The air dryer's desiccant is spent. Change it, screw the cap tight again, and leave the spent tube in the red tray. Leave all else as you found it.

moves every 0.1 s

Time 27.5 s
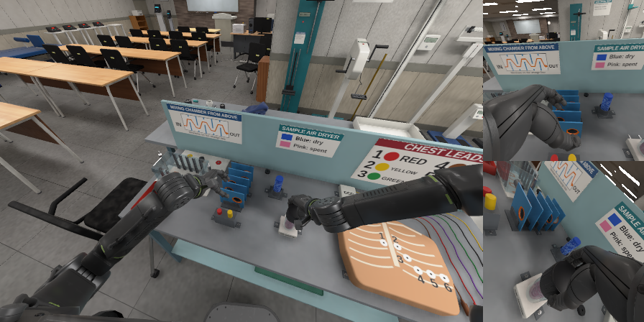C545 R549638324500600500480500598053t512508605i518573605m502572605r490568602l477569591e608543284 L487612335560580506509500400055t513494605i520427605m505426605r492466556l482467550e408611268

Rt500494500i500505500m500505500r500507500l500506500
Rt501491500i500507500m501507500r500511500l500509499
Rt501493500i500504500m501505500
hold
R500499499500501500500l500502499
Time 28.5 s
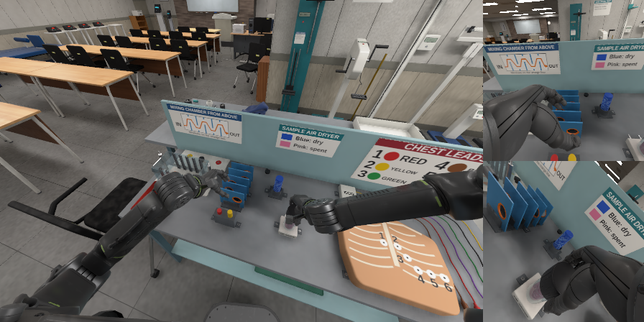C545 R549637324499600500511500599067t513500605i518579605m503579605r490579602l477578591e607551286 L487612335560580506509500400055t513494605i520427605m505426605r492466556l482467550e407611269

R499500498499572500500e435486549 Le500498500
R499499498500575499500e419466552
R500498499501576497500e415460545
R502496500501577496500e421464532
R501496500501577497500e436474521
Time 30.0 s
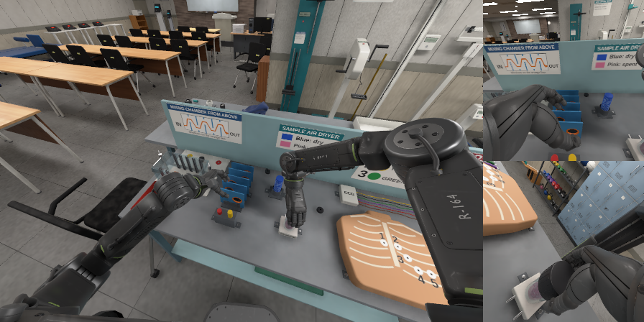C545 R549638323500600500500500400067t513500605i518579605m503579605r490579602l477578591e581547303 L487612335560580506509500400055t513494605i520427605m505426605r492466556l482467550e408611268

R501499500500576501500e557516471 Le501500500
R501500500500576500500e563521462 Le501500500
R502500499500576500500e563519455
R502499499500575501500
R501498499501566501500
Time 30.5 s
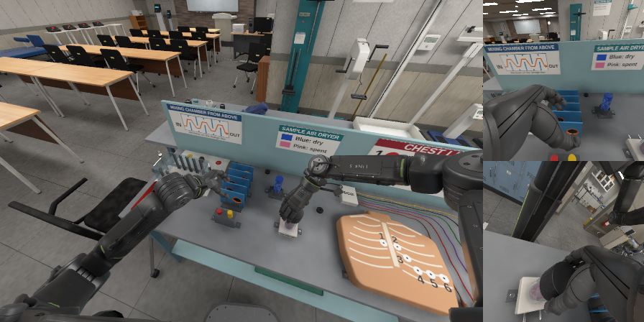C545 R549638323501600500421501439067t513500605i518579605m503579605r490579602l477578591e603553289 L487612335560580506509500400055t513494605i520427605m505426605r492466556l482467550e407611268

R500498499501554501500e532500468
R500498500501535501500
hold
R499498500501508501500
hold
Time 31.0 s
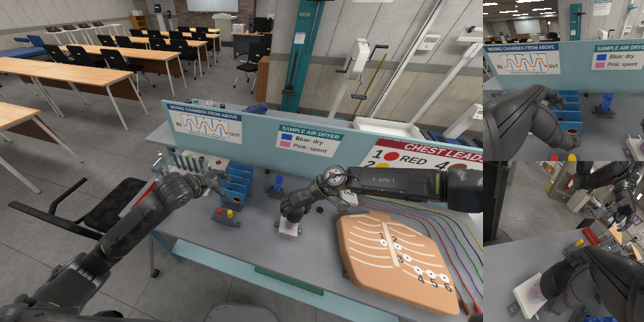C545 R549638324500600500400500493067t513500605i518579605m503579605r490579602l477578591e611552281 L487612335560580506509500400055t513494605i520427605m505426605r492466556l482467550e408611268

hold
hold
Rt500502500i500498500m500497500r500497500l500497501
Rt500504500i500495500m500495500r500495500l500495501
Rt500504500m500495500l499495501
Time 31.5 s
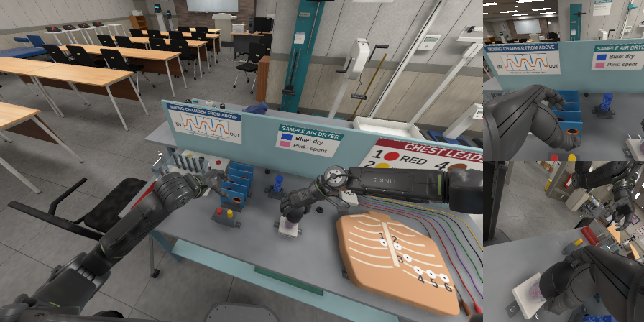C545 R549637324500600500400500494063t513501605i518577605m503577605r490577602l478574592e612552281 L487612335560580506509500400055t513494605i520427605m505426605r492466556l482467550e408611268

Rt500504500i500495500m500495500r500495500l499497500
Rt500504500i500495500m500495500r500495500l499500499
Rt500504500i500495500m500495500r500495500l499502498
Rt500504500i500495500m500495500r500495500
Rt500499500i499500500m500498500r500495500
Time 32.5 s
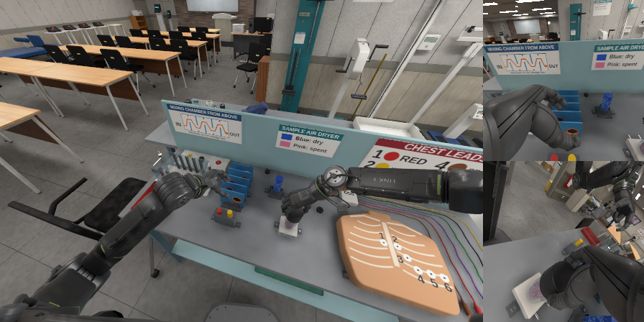C545 R549638324500600500400500492049t512509605i518570605m503570605r490566602l477567591e611552281 L487612335560580506509500400055t513494605i520427605m505426605r492466556l482467550e407611268

R499499499500464500500
R499499499500447500500t502524496
R499499499500434500500i500484498
R499499498500428500500
R499499498499425500500e448497539
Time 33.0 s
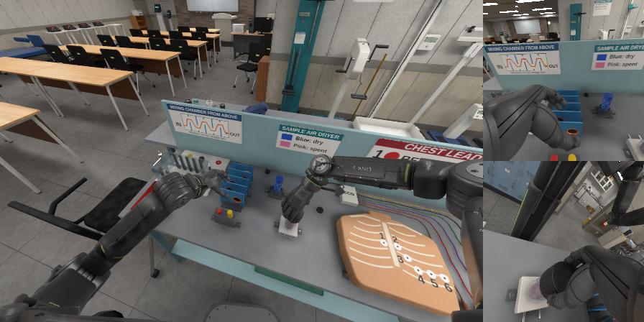C545 R549637324500600501427500432048t513509605i518570605m502569605r490563602l477564591e602556290 L487612335560580506509500400055t513494605i520427605m505426605r492466556l482467550e408611268

R499499498500424499500e443485539
R499499498500424499500e437473536
R500499498500424499500e437469530
R500499499500424499500t500526495i499486498m501493499e441469523
R501499499500424498500
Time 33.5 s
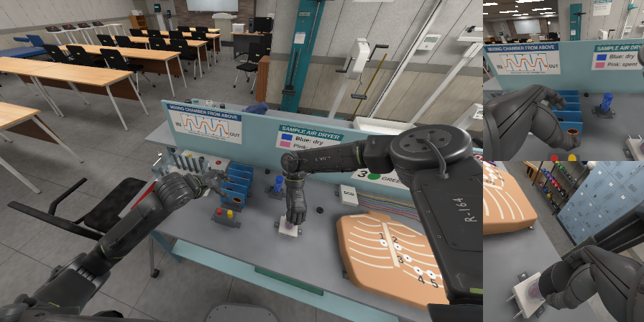C545 R549637323499600501519501402048t515508605i518569605m503568605r490563602l477564591e581547303 L487612334560580506509500400055t513494605i520427605m505426605r492466556l482467550e408611268

R501499499500424498500
R501499499500424498500t498526495
R501499499500424499500e475478503
R501499499500423499500
R500499498500423500500e490478498
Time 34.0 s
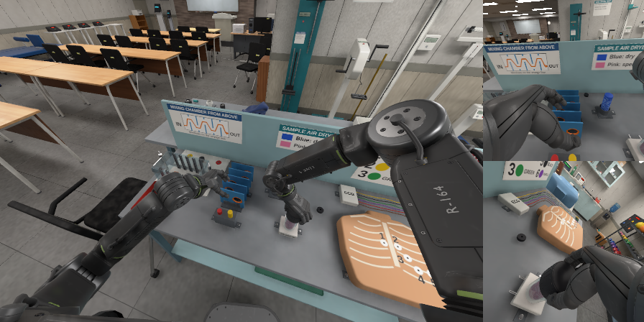C545 R549637323500600500589500455048t513509605i517570605m503569605r490563602l477564591e569538305 L487612334560580506509500400055t513494605i520427605m505426605r492466556l482467550e408611268

R500499498500423500500e509485495
R500499498500424500500e520490493
R500499498500424500500e535497490
R500499498500424500500e552505484
R500499497500424501500e569512475
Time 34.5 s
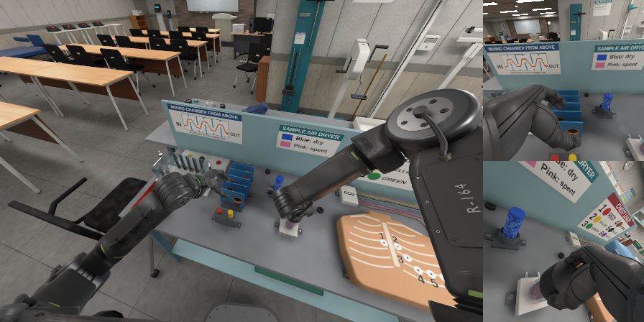C545 R550637324501600500585500553048t512509604i517569605m503569605r490563602l477564591e577535303 L487612335560580506509500400055t513494605i520427605m505426605r492466556l482467550e408611268

R500499497500424501500e578518465
R500499497501426501500e579517457
R500499497501434501500e569518455
R501499497501446501500e556515458
R500499497501464501500
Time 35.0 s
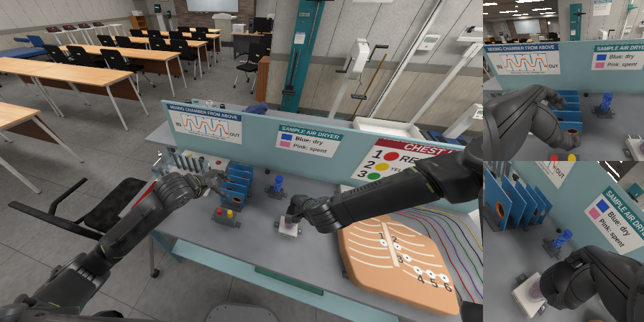C545 R549637324501600499498501600048t512509604i518570605m503569605r490563602l477564591e603541289 L487612335560580506509500400055t513494605i520427605m505426605r492466556l482467550e407611268

R500499498501480501500
R500499498
hold
hold
hold
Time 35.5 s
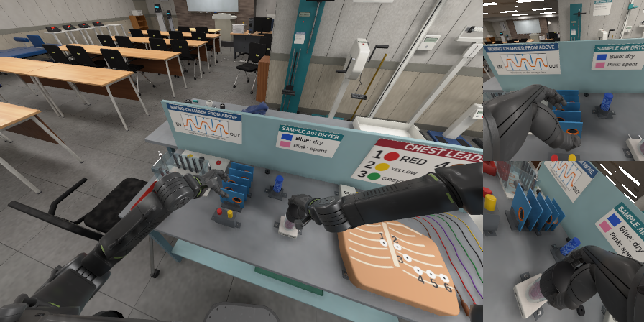C545 R549637323500600500480500598048t512509604i518570605m503569605r490563602l477564591e608543284 L487612335560580506509500400055t513494605i520427605m505426605r492466556l482467550e408611268

Rt500518497i500488499m501493499
Rt500506500i500496500m500498500
Rt500499500i500501500m500501500r500501500l500501500
Rt500499500m500501500r500502500l500502500
Rt500498500i500501500m500501500r500502500l500503500
Rt500498500i500502500m500502500r500503500l500503500
Rt500494500i500505500m500505500r500507500l500507500
Rt500492500i500509500m500509500r500514500l500512499
Ri500506500m500506500l500509499
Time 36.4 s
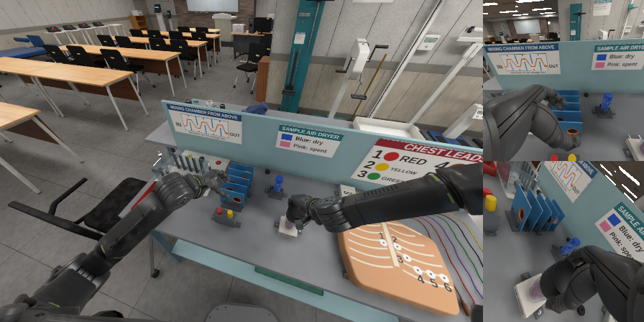C545 R549637323500600500480500598063t513502605i518578605m503577606r490573603l477574591e608543284 L487612335560580506509500400055t513494605i520427605m505426605r492466556l482467550e408611268

Rt500497500i500501500
R500499499500501500500m501500500l500503499e501503499
R500499499500507500500l500502499e503510498
R500499499500517500500e503519499
R499500499500536500500e500535504
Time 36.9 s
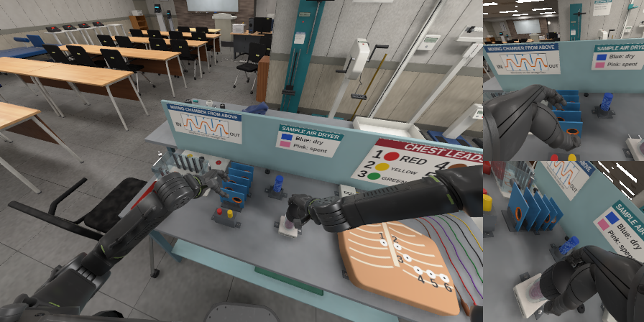C545 R549637323500600500486500599068t512499605i518579605m504580605r490580602l477580590e609545284 L487612335560580506509500400055t513494605i520427605m505426605r492466556l482467550e408611268

R500500499500554500500
R499501498499566500500l500499501e464519534
R499500497499572500500e434484550
R499499498500575499500l500500501e418463553
R500497499501576497500l500501500e414459545
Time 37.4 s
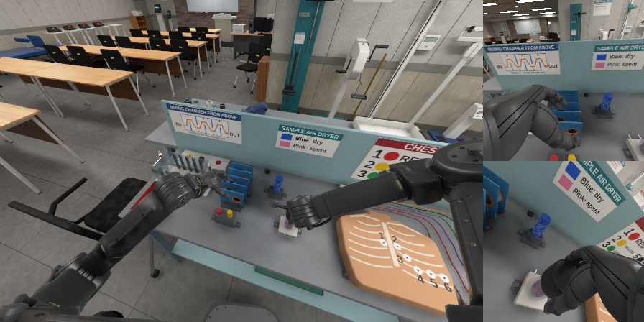C545 R549638323498600498555503583068t512499605i518579605m504580605r490580602l477579590e594548296 L487612335560580506509500400055t513494605i520427605m505426605r492466556l482467550e407611268

R501496500501577496500e421465532
R501496500501577497500e435475521
R501497500501577498500e451485513
R500497500501577499500
R499498501501577500500e490509504
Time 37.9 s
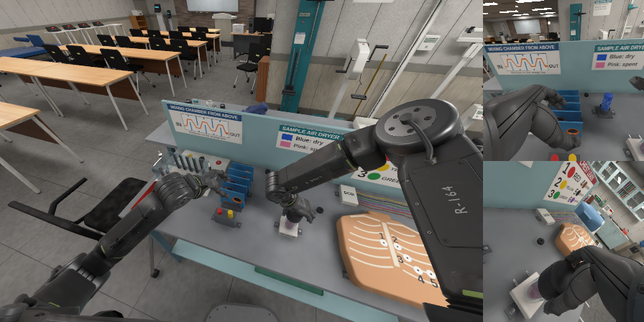C545 R550637323500600499600500496068t512499605i518579605m504580605r490580602l477580590e572539305 L487612335560580506509500400055t513494605i520427605m505426605r492466556l482467550e408611268

R499499500500576500500
R499499500500576500500e510514499
R500499499500575500500
R500499499500576500500
R501499499500576500500
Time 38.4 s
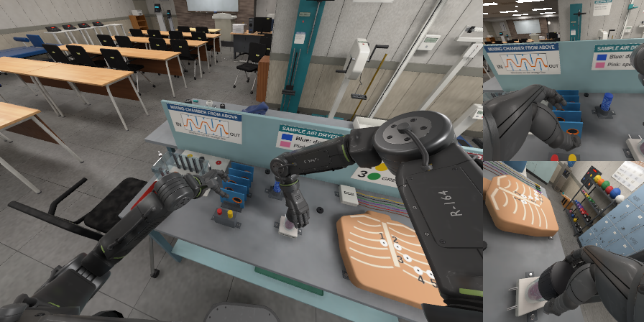C545 R549637323500600500540500408068t512499605i518579605m504580605r490580602l477580590e576544304 L487612335560580506509500400055t513494605i520427605m505426605r492466556l482467550e408611268

R501499500500576501500
R501499500500575501500
R501500500500576501500e556517472
R501499499500576500500e564524461 Le500500501
R502499499500576500500
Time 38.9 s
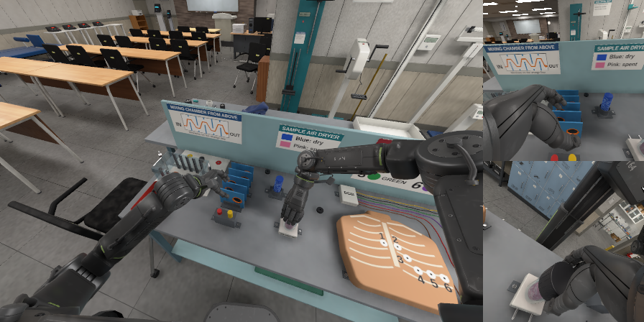C545 R549637323501600500443500418068t512499605i518579605m504580605r490580602l477580590e594550296 L487612334560580506509500400055t513494605i520427605m505426605r492466556l482467550e408611268

R502498500500574501500e556511454
R501498500501566501500e543505461
R500498499501554502500
R499498499501535501500e521501478
R499498499501519501500
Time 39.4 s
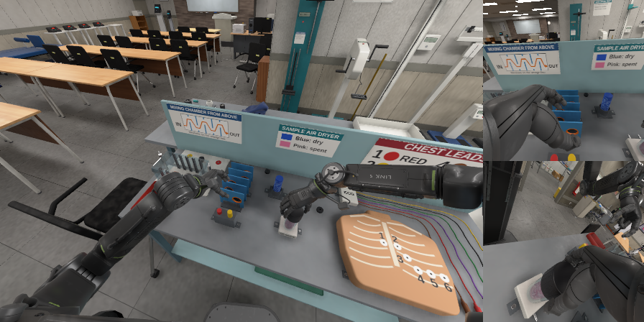C545 R549637323501600500401501487068t512499605i518579605m504580605r490580602l477580590e611552282 L487612335560580506509500400055t513494605i520427605m505426605r492466556l482467550e407611269

hold
hold
hold
hold
Rt500502500i500497500m500498500r500498500l500499500
Rt500505500i500495500m500495500r500496500l500497501
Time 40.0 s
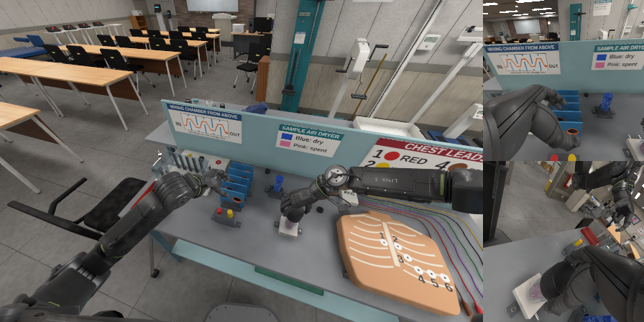C545 R549636323500600500400500494067t513499605i518578605m504579605r490579602l477580590e612552280 L487612335560580506509500400055t513494605i520427605m505426605r492466556l482467550e407611269

Ri500495500r500496500l500497501
Rt500504500i500495500m500495500r500496500l500492502
Rt500504500i500495500m500495500r500495500l500491501
Rt500504500i500495500m500495500r500495500
Rt500504500i500499500m500495500r500495500l500495500
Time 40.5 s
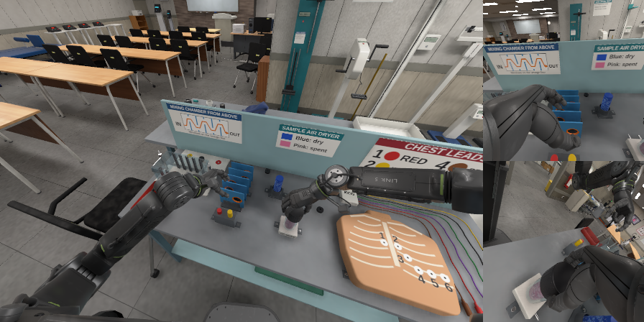C545 R549636323500600500400500494052t513506605i518571605m504571606r490571602l477569592e612552280 L487612335560580506509500400055t513494605i520427605m505426605r492466556l482467550e408611269

Rt500504500i500501500m500499500r500495500l500495500
Rt500505500i500497500m500499500r500495500l500499500
Rt501514499i499492500m500496499
Rt501522497i499487499m500493499
Rt501524496i499487498m500492498
R499499499500499500500t501524496i500485498m500490498r500498500l500499500
R499499500500493500500r500497500l500498500
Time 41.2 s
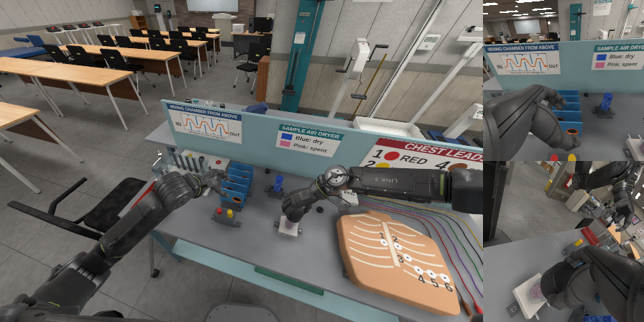C545 R549636323500600500400500494049t513509604i518570605m503570605r490565602l477567592e612552280 L487612335560580506509500400055t513494605i520427605m505426605r492466556l482467550e407611269

R499499500500483500500
R500499499500464500500t500525495r500499500
R500499499500446500500
R499499499500433500500r500497499
R499499499500427500500
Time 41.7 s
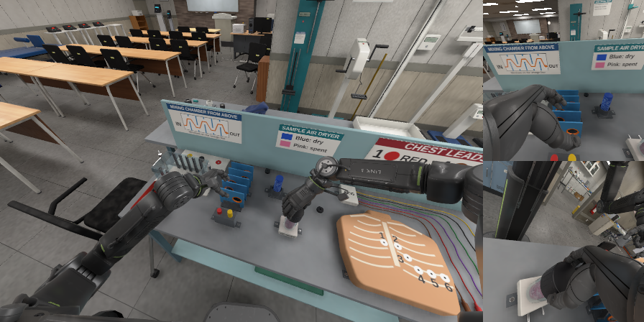C545 R549636323500600501415501448048t513509604i518570605m503570605r490564602l477565592e606555287 L487612335560580506509500400055t513494605i520427605m505426605r492466556l482467550e407611269

R499499499499425500500e448498540
R499499499499424500500e442485539 Le500498499
R498498499499424499500e435472537
R499498499500424499500e434467532
R499498499500424499500e440466523
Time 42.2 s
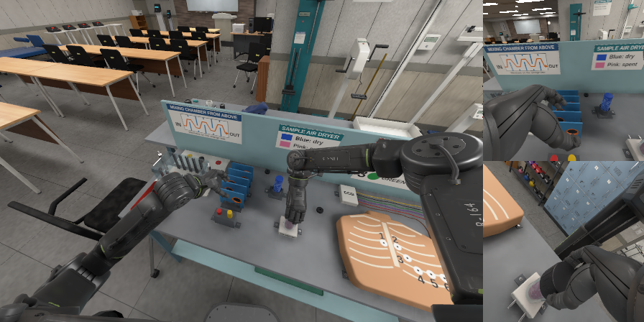C545 R549637323499600501499501400048t514508604i518569605m503569605r490562602l477565592e585550301 L487612334560580506509500400055t513494605i520427605m505426605r492466556l482467550e407611268

R500498499500424499500
R500498498500424499500
R500498498500423499500t497526495r500499500
R500498498500423499500e474477503
R499498498500423499500
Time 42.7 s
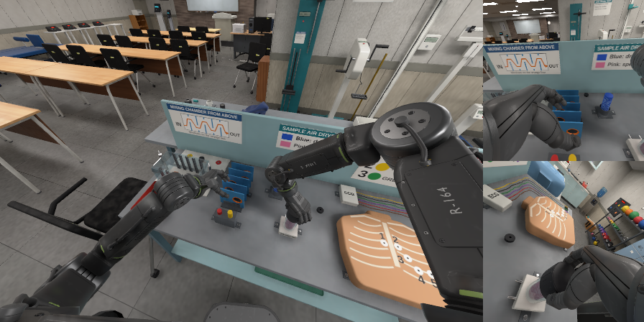C545 R550637323499600500584501447048t514509604i519569605m503569605r489562602l477565592e571540305 L487612334560580506509500400055t513494605i520427605m505426605r492466556l482467550e408611268

R500498498500423499500e491480498
R500498498500424499500e503485496
R500498498500424499500e518487493
R500498497500424500500e533496490
R500498497500423500500e552505484
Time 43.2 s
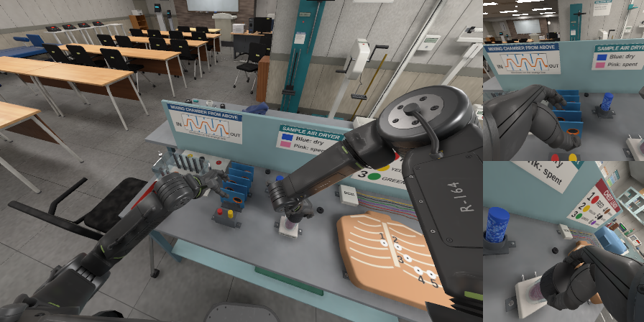C545 R550637324500600500590500544048t512508604i518569605m503569605r489563602l477565592e573534304 L488612335560580506509500400055t513494605i520427605m505426605r492466556l482467550e408611268

R500498497500423500500e570513475
R501498497500424501500e581518464
R501498497501426501500e580520456
R501498497501434501500e571518454
R501497497502445500500e556515458
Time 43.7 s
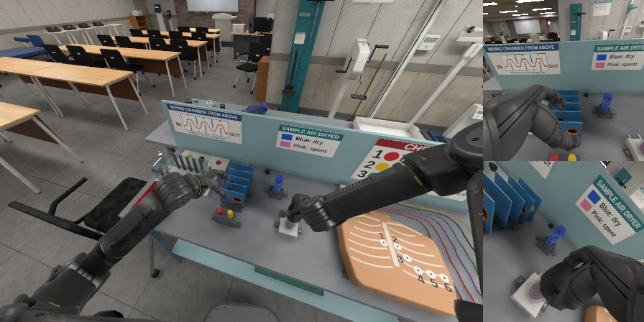C545 R549636324500600499512501599048t512508604i519569605m503569605r489563602l477565592e599539292 L487612335560580506509500400055t513494605i520427605m505426605r492466556l482467550e407611268

R501494498502464500500e538511468
R501489499501480500500e526505476
R501479499e520499479
R503471499500497501500e521496476
R517470498e527499465
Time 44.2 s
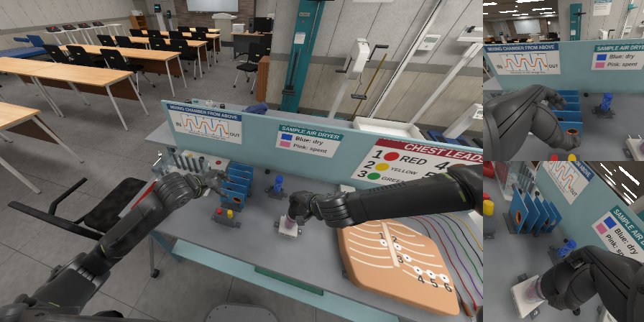C545 R549633324501600500481500598048t511509604i519569605m503570605r489563602l477565592e611541281 L487612335560580506509500400055t513494605i520427605m505426605r492466556l482467550e407611268

R534474498e536505450
R550482497t502525495i498486498e539515438
R560489497e538521431
R565494497e532526429 L505499498500501500500
R567496497e524526432 L511500496e503498508
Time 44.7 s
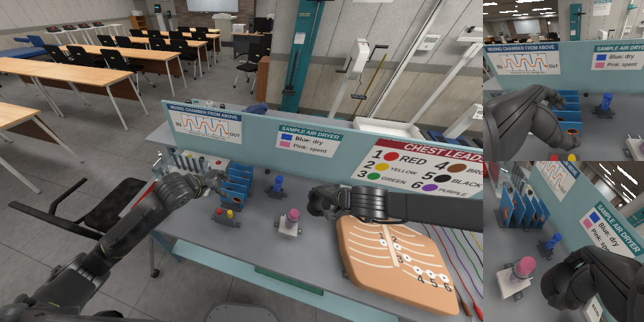C545 R564624324500600500480500598048t511509604i518569605m503570605r489563602l477565592e625546258 L487612335560580506509500400055t513494605i520427605m505426605r492466556l482467550e407611268

R567497497e517524438 L524501493500502500500e510500515
R565496497t503526496m501491499r501498500e511519446 L536501490500502500500e520502519
R559497497e506513457 L551501487500503500500e529503526
R551497497 L562501484500504500500e541506527
R538497498 L569501482500505500500e551509525
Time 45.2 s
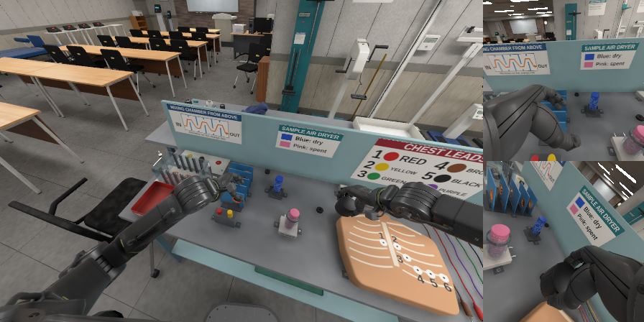C545 R591623323499600500480500598048t512509605i518569605m504570605r490563602l477565592e629554238 L502613331560580504506500400055t513494605i520427605m505426605r492466556l482467550e416612276

R526498499 L571503481500505499500e558512520
R514498499 L571508482500505499500e559512513
L568516484500504499500
L559523487e545507503
L548528491500502500500e531501506
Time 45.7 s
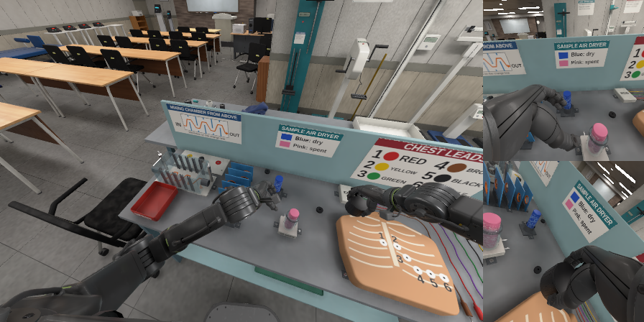C545 R598623323500600500480500598048t512508605i518569605m504570605r490563602l477565592e629554234 L529617325561580500500500400055t513494605i520427605m505426605r492466556l482467550e437616281

L533526495e518499506
L520520497
L509513499
hold
L501502499
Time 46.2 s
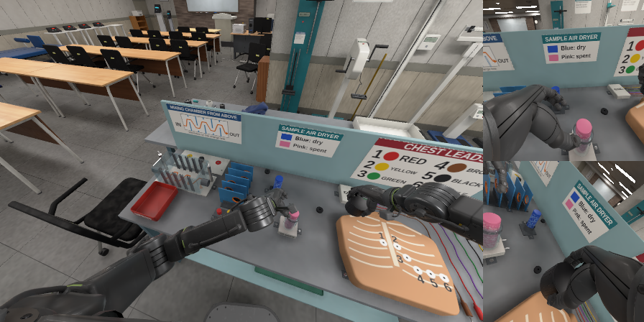C545 R598623323500600500480500598048t512508605i518569605m504570605r490563602l477565592e629554234 L538625324560580499499499400055t513494605i520427605m505426605r492466556l482467550e442616282

hold
hold
L499500499
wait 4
R498499499 L498499499
hold
hold
L498499499
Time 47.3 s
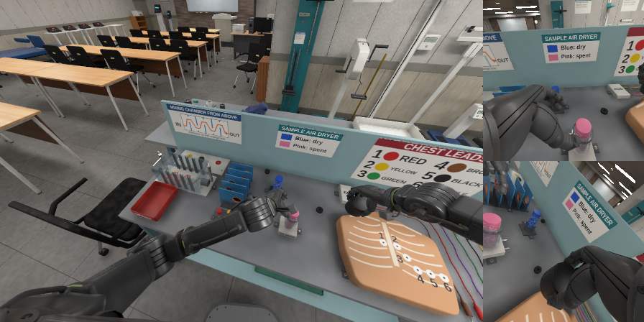C545 R598623323500600500480500598048t512508605i518569605m504570605r490563602l477565592e629554234 L538625324560580499499499400055t513494605i520427605m505426605r492466556l482467550e442616282

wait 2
L501503499t500498500i500501500m500501500
L505507499t500490499i500505500m500505499r500500499l500500499
L510515499t500497500i500502500m500502500r500500499
L515522499501500500500t500501500r500500501l501500500
L519527499r500500501l500500501
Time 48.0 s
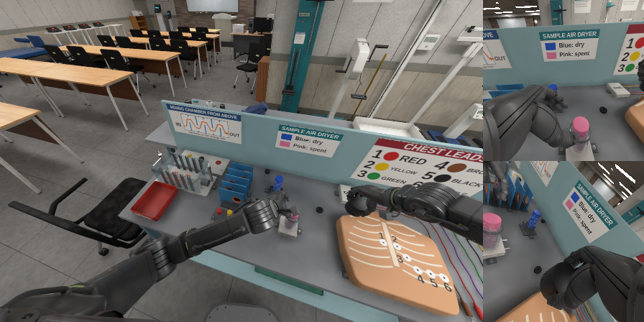C545 R598623323500600500480500598048t512508605i518569605m504570605r490563602l477565592e629554234 L540628324560580499499499400047t513489604i520430605m505429605r492466555l482467549e444617281

L520529499t500503500
L517524499
L512518499
L507511499
hold
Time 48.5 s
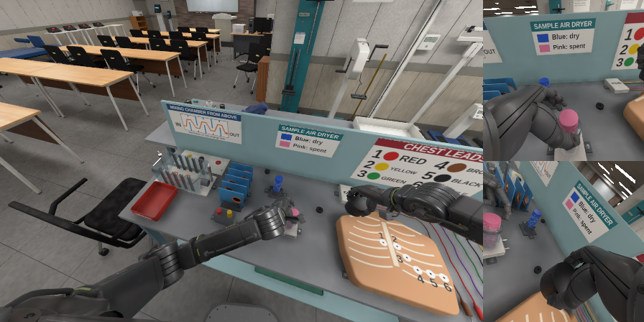C545 R597623323500600500480500598048t512508605i518569605m504570605r490563602l477565592e629554234 L547638324560580500499500400051t513493605i520429605m505429605r492466556l482467550e449619278

hold
hold
hold
Lt500495500i500505500m500505500
hold
Lt500495500i500505500m500505500
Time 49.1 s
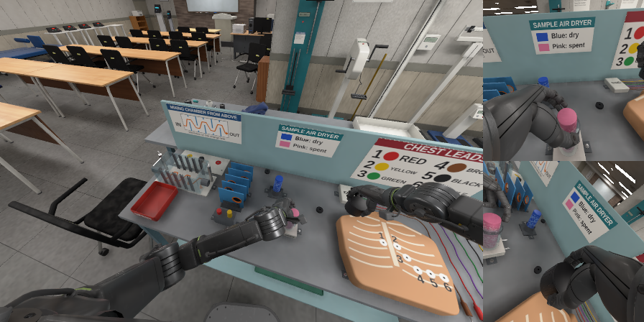C545 R598623323500600500480500598048t512508605i518569605m504570605r490563602l477565592e629554234 L548639324560580500499500400047t513491605i520431605m505431605r492466556l482467550e449619278

Lt500496500i500505500m500505500
Lt500496500i500505500m500505500
Lt500496500i500505500m500505500
Lt500496500i500505500m500501500
Lt500496500i500505500
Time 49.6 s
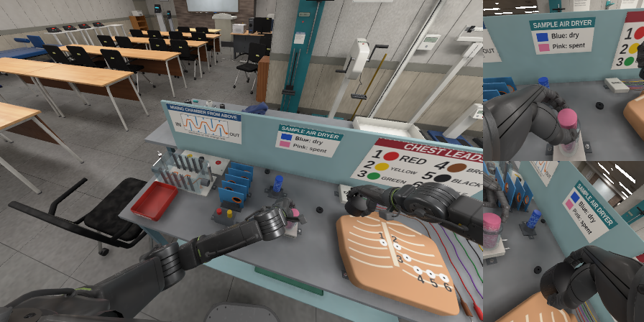C545 R598623323500600500480500598048t512508605i518569605m504570605r490563602l477565592e629554234 L548639324560580500499500400033t513484605i520440605m506437606r492466556l482467550e449619278

Lt500496500i500505500
Lt500496499i500502499m500504499r500500499l501500499
Lt501489498i499505499m500507498r500500498l501500498
Lt501483496i499508498m499510497r500500497
L499496499t502484496i499510498m499510497l501500498
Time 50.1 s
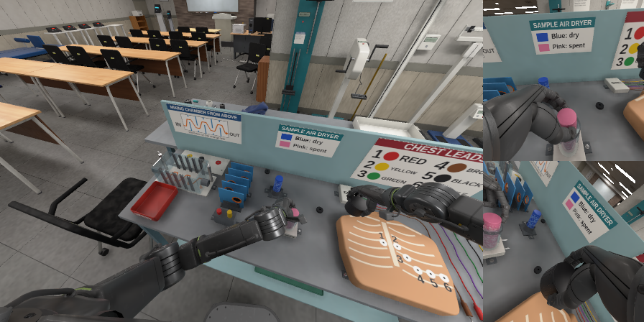C545 R598623323500600500480500598048t512508605i518569605m504570605r490563602l477565592e629554234 L548639324560580500499500400030t513481604i520440606m506438605r492466554l482467549e449619278

L498491498t502484496i499512497m499511497r500500498l500500498e499497505
L498480499t502484496r500500498l500500498e500495508
L498467499t502483496m500508498r500500498l500500498e502493512
L499454499t501488497i499508498m500505499r500500498l500500498e506490515
L499443499t501487497r500500498e509488518
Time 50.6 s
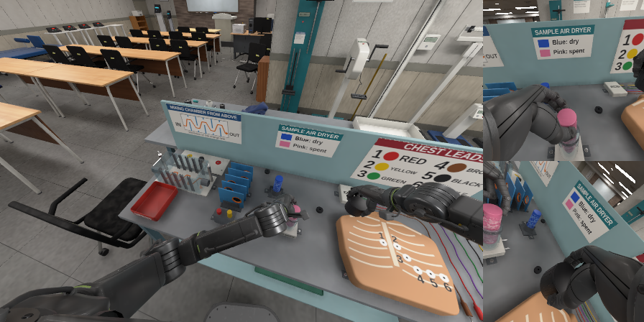C545 R597623323500600500480500598048t512508605i518569605m504570605r490563602l477565592e629554234 L548630324560580500499500400028t513481604i520441605m505440605r492467551l482467546e450617281

L496440499t501485496i499509497m500506498r500500498l500499498e507481526
L493442501500500499500t502483496i498510498m500507498r500499498e491457552
L486448503500498499500t502482495i498510497m500508498e475428574
L469463511500494500500l500499499e458422569
L449478518500490501500r500499499e448433548
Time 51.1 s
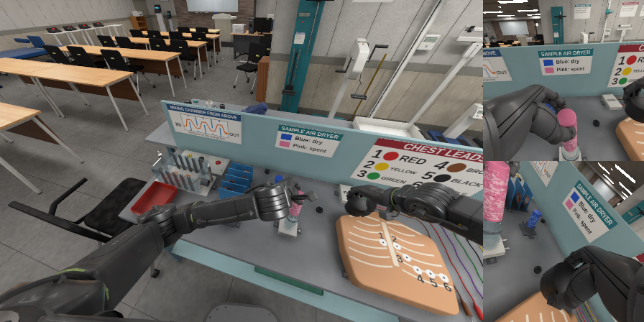C545 R597623323500600500480500598048t512508605i518569605m504570605r490563602l477565592e629554234 L545609325561579502501501400028t512481604i520442605m505440605r492466548l482466544e445600300

L435490524499487501500e441453523
L429495525499486500500e438460510
L428498526500485500500e437459504
L427499526500485500500r499499499e438454500
L426500526500485500500e441461492
